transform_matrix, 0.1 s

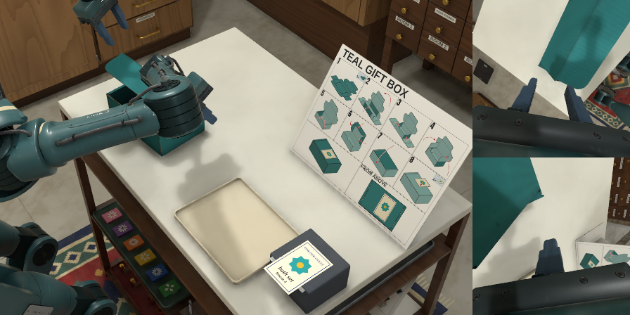R 545 -210 105, 53 -19 -83, 83 -9 55, 0. L 494 64 241, 29 -12 -95, -94 -22 -26, 48. Base. Camera -211 -1088 1108, 49 52 -70, 72 -70 -1
right matrix: 0.179 0.831 0.527 0.545 0.978 -0.090 -0.190 -0.210 -0.111 0.549 -0.829 0.105; gripper: 0.000
left matrix: 0.182 -0.939 0.291 0.494 -0.968 -0.224 -0.116 0.064 0.174 -0.261 -0.950 0.241; gripper: 0.048
base: 0.000 0.000 0.000

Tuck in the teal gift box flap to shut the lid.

right matrix: 0.043 0.941 0.335 0.574 0.999 -0.037 -0.024 -0.199 -0.010 0.336 -0.942 0.105
left matrix: 0.030 -0.985 0.170 0.503 -0.999 -0.035 -0.024 0.017 0.029 -0.169 -0.985 0.240
